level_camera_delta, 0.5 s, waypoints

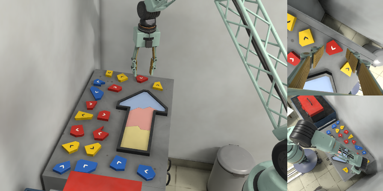R 62 825 1316, 0 100 -1, 97 0 24, 77. Base. Camera 886, 5 60 80, 100 -8 0

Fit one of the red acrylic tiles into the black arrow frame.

R498528500501501500500 B500500500
